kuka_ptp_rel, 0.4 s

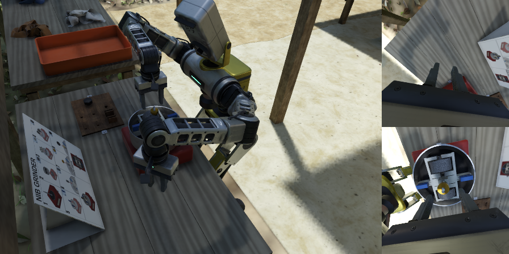R joints 128 8 -94 92 -52 90 -5, 338 40 260, 0 0 -100, 100 -4 0, 62. L joints 127 47 -112 57 -73 108 -137, 500 411 281, 0 0 -100, 58 -82 0, 30. Torso joints 279. Base. Camera 709 898 990, -40 -62 -68, -86 52 3

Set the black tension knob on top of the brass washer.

R: PTP_REL {A1 -0.44, A2 12.38, A3 -2.33, A4 5.04, A5 -2.09, A6 2.54, A7 -7.68}
L: PTP_REL {A1 0.02, A2 -0.02, A3 0.01, A4 -0.15, A5 0.00, A6 0.06, A7 -0.12}
